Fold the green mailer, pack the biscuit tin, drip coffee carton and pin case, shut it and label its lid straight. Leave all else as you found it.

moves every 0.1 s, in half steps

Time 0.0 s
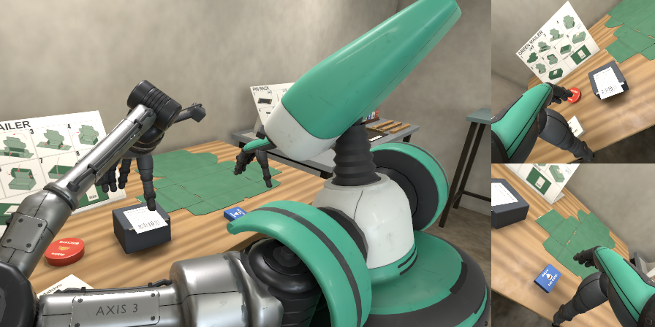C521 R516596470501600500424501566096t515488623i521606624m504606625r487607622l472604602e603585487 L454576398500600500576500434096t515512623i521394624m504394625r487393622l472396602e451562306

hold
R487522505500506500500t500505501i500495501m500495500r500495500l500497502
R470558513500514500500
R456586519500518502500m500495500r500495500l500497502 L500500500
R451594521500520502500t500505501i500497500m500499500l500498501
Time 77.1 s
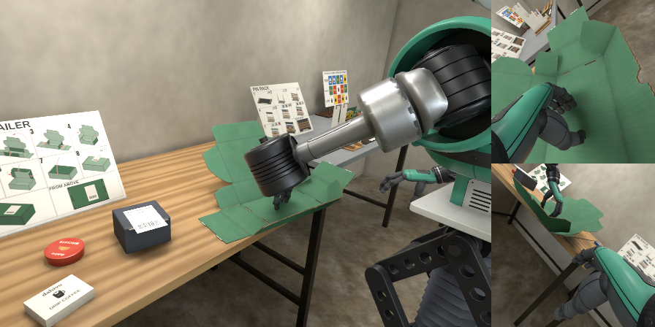C521 R643622508463592511412461526087t515496625i521595626m504600625r487600622l472601604e736533466 L540624492501600501451501413043t515480624i521423625m504422625r488422622l472420609e521553392

R461452504499498494500t500511500i500489500m500488500r500488500l501494503e497472530 L498432484502480498500t500503500i500500501m500501500
R474464503498496496500t500511500i500489500m500488500r500488500l500492503e497490514 L500450486500484498500i500495501
R477466506498498498500t500506500i500494500m500488500r500488500l500490503e500496504 L499452488500486500500
R475466507498498498500t500506500i500495500m500494500r500495500l500490502e499496506 L499456488500486500500
R471464507498498496500t500504500m500495500r500495500e497498510 L500464484502484500500
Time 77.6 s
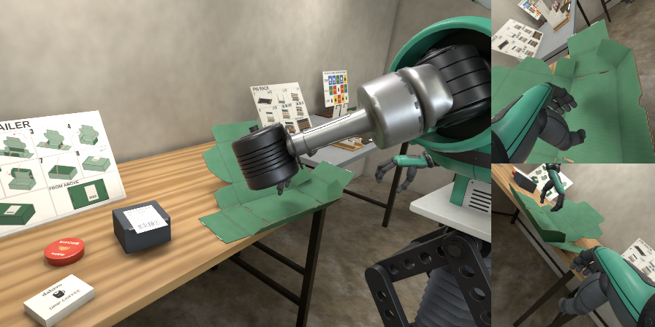C521 R635612510466594509410465525057t515509624i521581625m504583625r488583622l472586610e735528471 L540610489501600503466503406044t515483624i521423625m504424625r488423622l472421609e516547384

R471462505498498496500t500504500m500497500l500496500e497494512 L498474480504482500500
R471462507498500496500t500499500m499500500e494494515 L499480476506482501500
R469460505498500496500t500509499i500494499m500497499l500498500e495498513 L501480474506482501500
R459450508499498494500t500501500i500499500m500499500e491522507 L502488462510476501500
R453438511497496492500t500512499i500494500m500496500e487540505 L501496450514470502500
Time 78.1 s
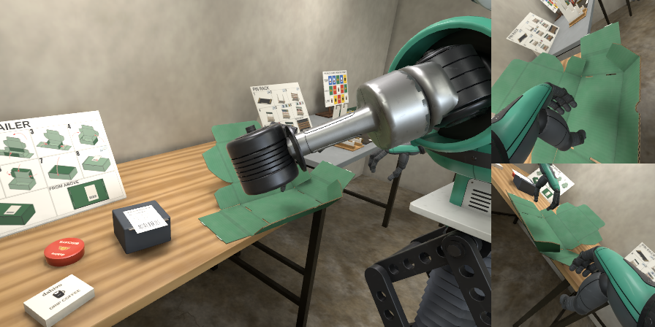C521 R628603511470595508408469524048t515515624i521577625m504580625r488580622l472582610e734529474 L540604484499600507480507402045t515483624i521423625m504424625r488423622l472421609e515545374

R463450510499498494500t500498500i500503500m500500501e489534505 L500502442516468504500
Re494516503 L500506442518466504500
R498498498i500504500m500501500 L502506442518466502500
L502504442518466502500
L502506442518466504500
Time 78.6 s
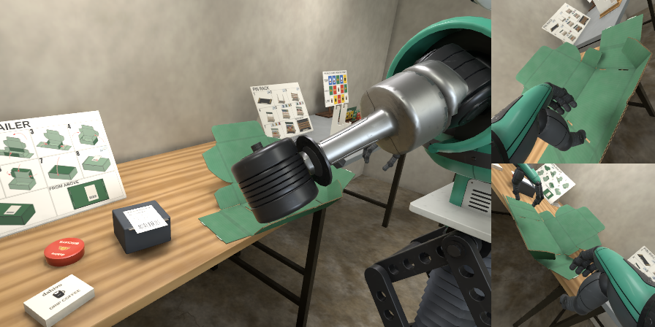C521 R622595513473596507407472523049t515515624i521579625m504579625r488580622l472582609e732533474 L539605468492597523511523403045t515483624i521423625m504423625r488423622l472421609e519546355

L500506442518464504500
L500506442518464504500
L500506442518464504500
L500508442518464504500
L500508442516464504500
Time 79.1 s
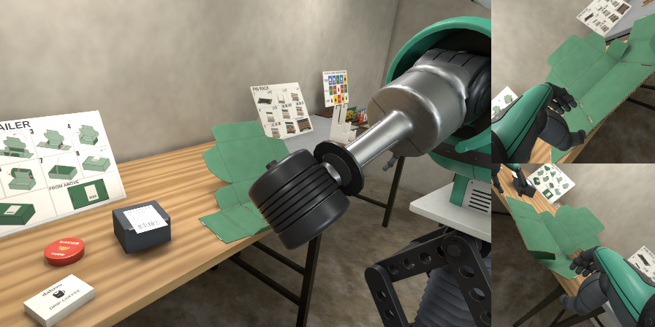C521 R622596513473596507407472523049t515515624i521579625m504579625r488580622l472582609e732533474 L539606453480592534538539416045t515483624i521423625m504423625r488423622l472421609e525545342

L500508444516466504500
L500508446516466504500e516504482
L500506462512476501500e511504489
hold
hold
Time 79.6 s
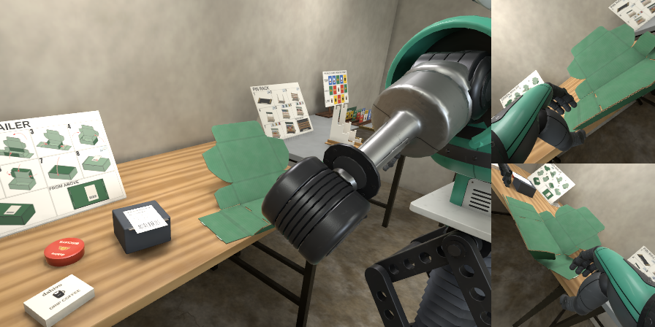C521 R623596513473596507407472523049t515515624i521579625m504579625r488580622l472582609e732533474 L539607443471587539554549432045t515483624i521423625m504423625r488423622l472421609e528546337

hold
hold
hold
R500498498
hold
R500498498
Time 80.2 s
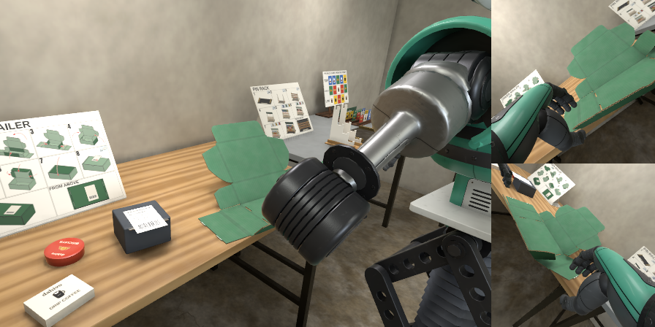C521 R622595513473596507407472523049t515515624i521579625m504579625r488580622l472582609e732533474 L539607443470588538554548431045t515483624i521423625m504423625r488423622l472421609e528546337

hold
hold
L493514509
L484530518
L478540522
L478538522
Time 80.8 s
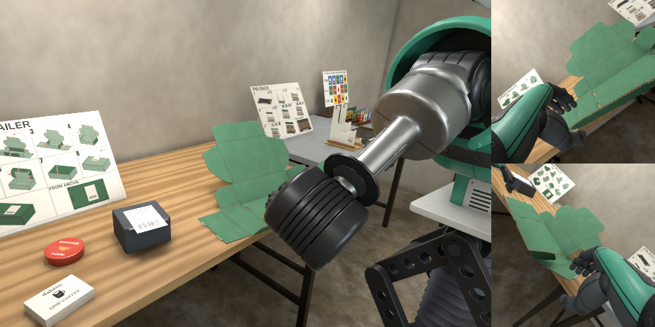C521 R623595512473596507407472523049t515515624i521579625m504579625r488580622l472582609e733533474 L537611445470588538554548431045t515483624i521423625m504423625r488423622l472421609e529550339

L480538522
L482536520
L489522513
hold
L500500500
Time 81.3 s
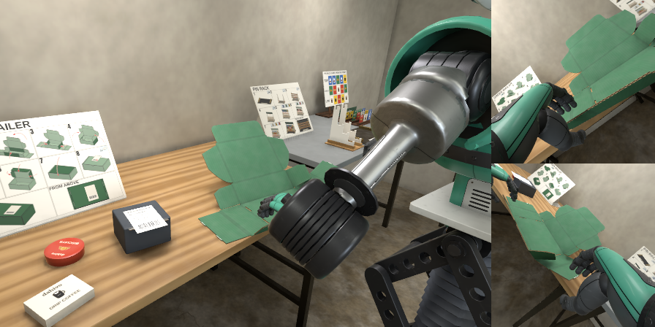C521 R623595513473596507407472523049t515515624i521579625m504579625r488580622l472582609e733533474 L533619450470588538554548431045t515483624i521423625m504423625r488423622l472421609e531554342

hold
Lt500497500i500503500m500503500r500504500l500502500
Lt500495500i500505500m500505500r500506500l500504500
Li500505500
Lt500496500i500505500m500505500r500506500l500504500
Lt500497500i500505500m500505500r500506500l500504500
Lt500497500i500505500m500505500r500506500l500504500
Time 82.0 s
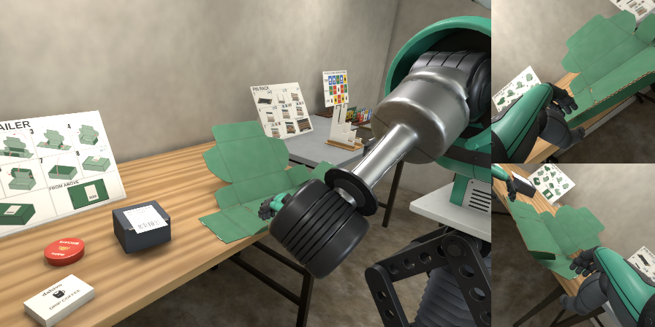C521 R622595513473596507407472523049t515515624i521579625m504579625r488580622l472582609e733533474 L533619450470588538555548431034t515478624i521429625m504429625r488430622l472426609e531554341

Lt499497500i500505500m500505500r500506500l500505500
Lt499497500i500505500m500505500r500506500l500505500
Lt500496500i500505500m500505500r500506500l500505500
Lt500496500i500505500m500505500r500506499l500505500
Lt500496500i500505500m500505500r500506499l500506500
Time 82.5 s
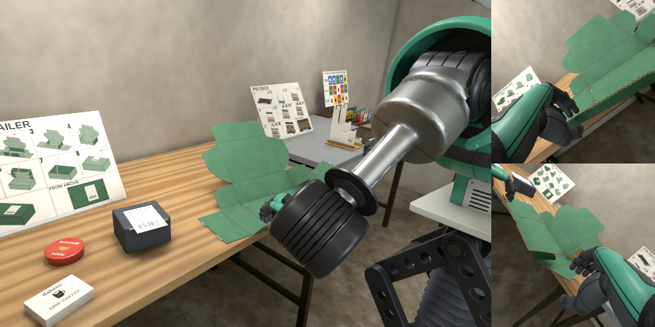C521 R622595513473596507407472523049t515515624i521579625m504579625r488580622l472582609e733533474 L533619450470588538555548431020t515473624i521438625m504438625r488440622l472434609e531554341

Lt500496500i500505500m500505500r500506500l500506500
Lt500496500i500506500m500505500l500506500
Lt500496500i500506500m500505500r500505500l500506500
Lt500496500i500506500m500505500l500506500
Lt500495500i500505500m500505500l501506500
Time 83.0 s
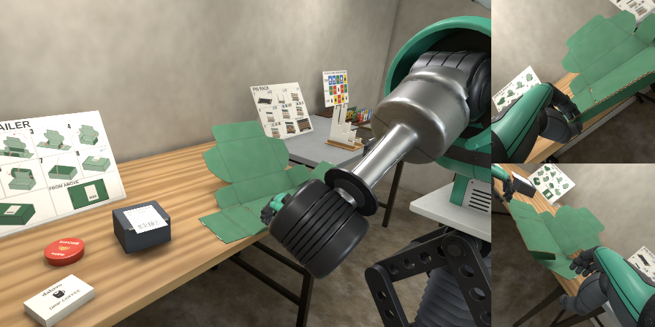C521 R622595513473596507407472523049t515515624i521579625m504579625r488580622l472582609e733533474 L533619450470588538554548431006t515467624i521446626m504445625r487448622l472443610e531554342

Lt500495500m500504500
Lt500495500
Lt500493498i500506498m500502499r500503500l500503500
Lt502477490i499515493m501506496r500504500l500504500
Lt505464480i498522489m501511494r500504500
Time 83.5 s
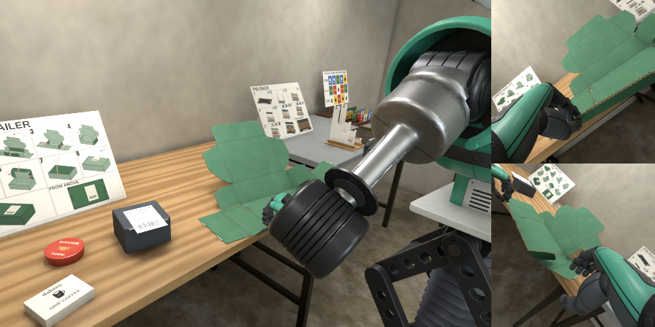C521 R623595513473596507407472523049t515515624i521579625m504579625r488580622l472582609e733533474 L533619450470588538554548431000t515463624i522449626m504449625r487450622l472449610e531554341

Lt506459476i497524487m501512493r501506497
Li496524487r502507497
Li497525487
Lr501505498
Li497526486
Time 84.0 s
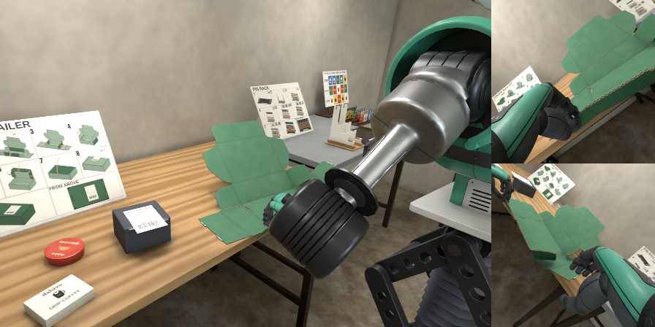C521 R623595513473596507407472523049t515515624i521579625m504579625r488580622l472582609e733533474 L533619450470587538554548431000t516461623i521449626m503451624r488453622l473451610e531554341

hold
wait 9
Lt504461477i497527486m502510495r501505497 B502499501
B509497505
B518493511
B527490517
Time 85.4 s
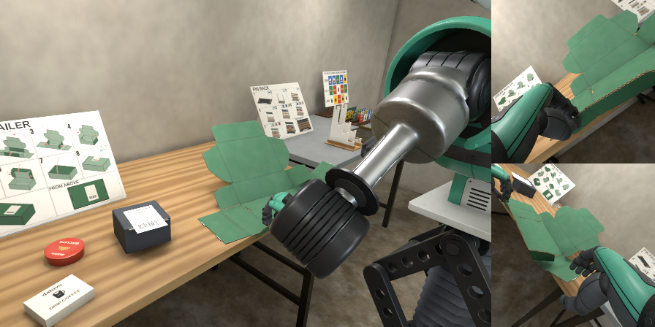C521 R620595515473596507406472521049t515515624i521579625m504579625r488580622l472582609e730533479 L532619451470587538555549432000t515462624i521450626m502451625r487453621l473451610e531554344

B535487521
B541486525
Lt506461477i497525487 B543484526
L492516503498500500500 B543484527
B542485526
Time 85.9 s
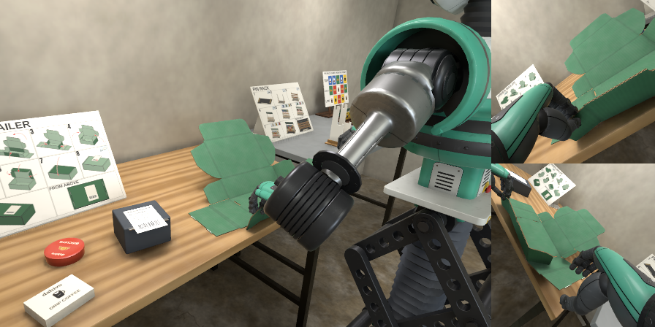C521 R606595533472596504405472514049t515515624i521579625m504579625r488580622l472582609e717533508 L523617462467587536560549437000t516461623i521449626m502451625r487452621l473451610e530554355

B538487523
B531489519
B522492514
B513495508
hold
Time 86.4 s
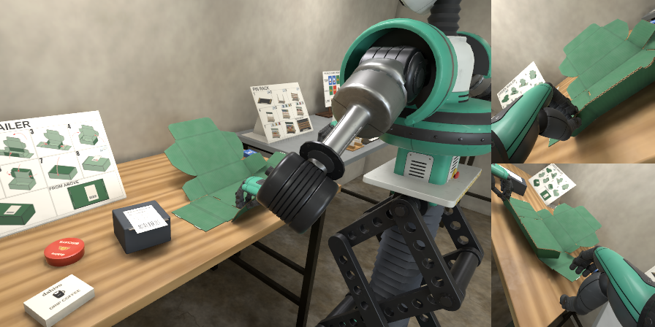C521 R591596548473596502404472508049t515515624i521579625m504579625r488580622l472582609e706533527 L512618472464587533564549441000t517460623i522448626m502451625r487453621l473451610e528554364

hold
hold
hold
L496506502
hold
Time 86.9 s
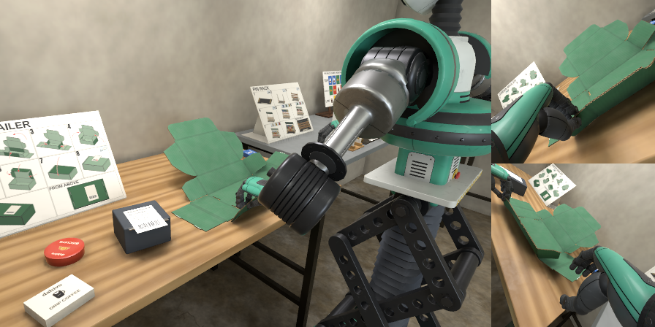C521 R591595548472596502404472508049t515515624i521579625m504579625r488580622l472582609e706533527 L513618471464587533564549441000t517460623i522448626m502451625r487453621l473451610e528554364

hold
R480498496500496498500 L500500500500500500500
R461496492500492496500
R452496493501490494500e458486556
R454496493500490496500e462510538
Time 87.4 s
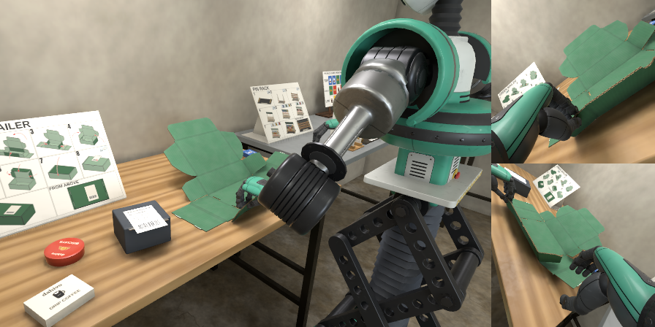C521 R585595546475597501403475503049t515515624i521579625m504579625r488580622l472582609e700531535 L513618471464587533564549441000t517460623i522448626m502451625r487453621l473451610e528554364

R453496491500490496500e463540522
R445496488501488494500e453578509
R433492485501484494500e438606495
R425492484501482494500e422610492
R412492480503480494500e397596501
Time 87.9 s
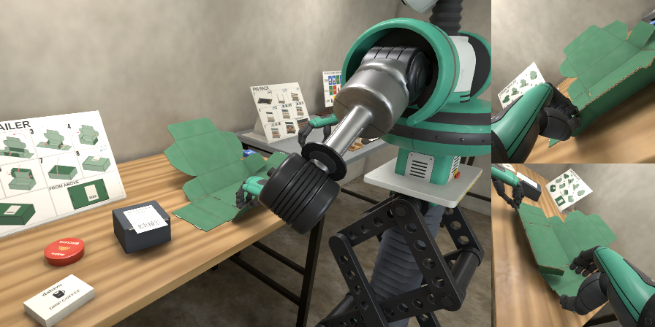C521 R571594544480598499402480492049t515515624i521579625m504579625r488580622l472582609e686551537 L513618471464587533564549441000t517460623i522448626m502451625r487453621l473451610e528554364

R398494477503476492500
R390498472503474490500
R391506468503474490500 Lt504462477r501503499
R397518463505474490500
R402526459505472490500
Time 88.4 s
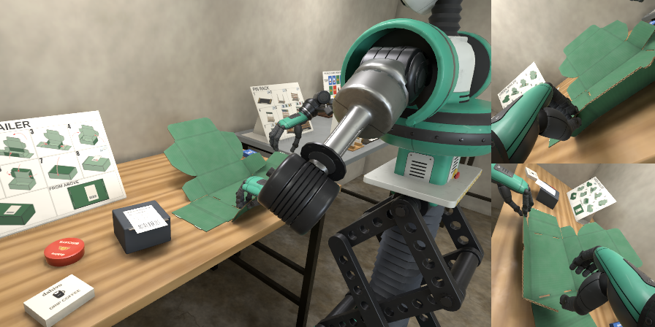C521 R544596536490599497405489470049t515515624i521579625m504579625r488580622l472582609e653564540 L513618471464587533564549441000t517460623i522448626m502451625r488453621l473451610e528554364

R404532457505472492500
R406538458505474492500
R416552463505478494500
R431570470502482496500
R460590484502490498500
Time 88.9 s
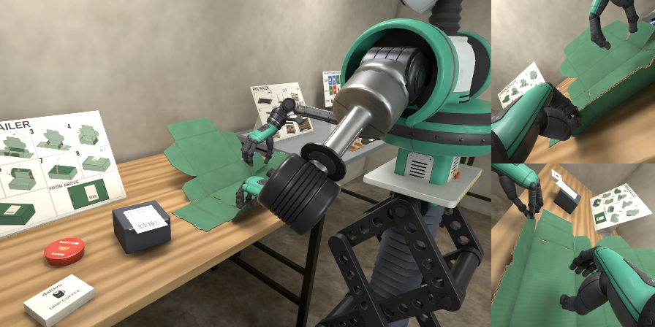C521 R524606527497600498413497450049t515515624i521579625m504579625r488580622l472582609e625565535 L513618471464587533564549441000t517460623i522448626m502451625r488453621l473451610e528554364

R484602496
R498594504
R502578504
R502558502
R500542502
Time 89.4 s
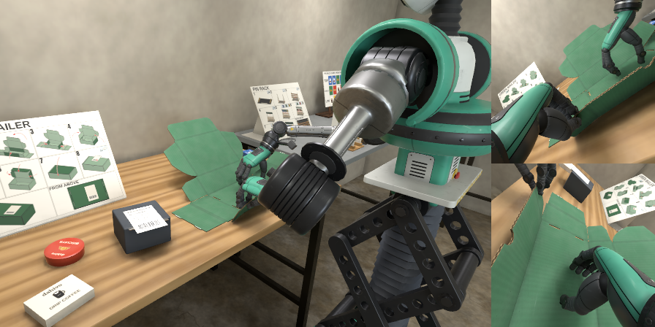C521 R520629525498600499415498447049t515515624i521579625m504579625r488580622l472582609e621568529 L513618471464587533564549441000t517460623i522448626m502451625r488453621l473451610e528554364

R500522502
R504520502 Lm503510494r501505498
hold
Rt498502501
hold
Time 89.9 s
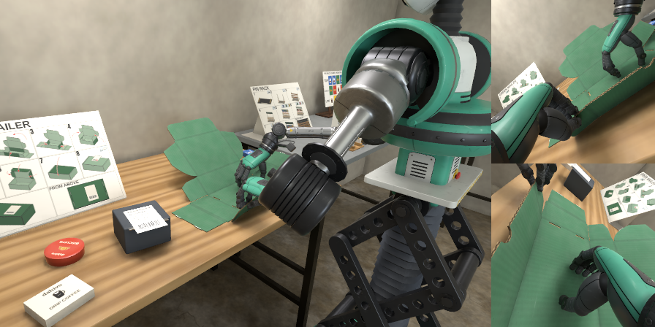C521 R520630525499600500415499448051t516513624i521579625m504579625r488580622l472582609e620567528 L513618471464587533564549441000t517461623i522448626m502451625r487453622l473451610e528554364

Le487492505
Le477486512
Le474484513
Rt497502500 Le474484513
L496500502496498496500e476486514
